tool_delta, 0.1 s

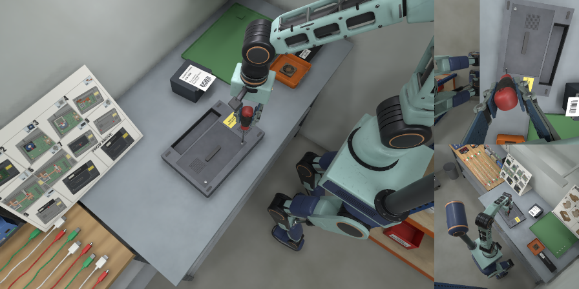R 87 687 431, 0 100 0, -95 0 30, 31. Base. Camera 884, 0 89 45, 100 0 0

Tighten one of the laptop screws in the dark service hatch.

R500501500500500443491 B500500500
